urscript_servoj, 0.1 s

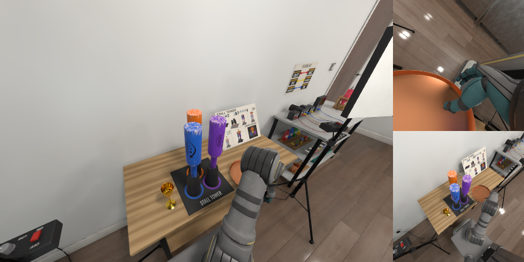R joints 55 37 -18 100 8 48 115, 214 -406 12, 52 -8 -85, -84 15 -52, 54, tips 13 6 104, 18 73 105, 4 73 105. Torso joints 455. Base. Camera 18 116 706, 73 -39 -56, -47 -88 0
servoj([0.9537, 0.6529, -0.3125, 1.7466, 0.1482, 0.8293, 1.9995])
rq_move(84)
set_thumb([0.013, 0.006, 0.104])
set_index([0.018, 0.073, 0.105])
set_middle([0.004, 0.073, 0.105])
set_torso([0.455])
set_base([0.000, 0.000, 0.0000])

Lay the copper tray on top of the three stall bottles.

servoj([1.2100, 0.6023, -0.1213, 1.8584, 0.4193, 0.6494, 1.6736])
rq_move(83)
set_index([0.018, 0.072, 0.105])
set_base([0.000, 0.000, 0.0001])
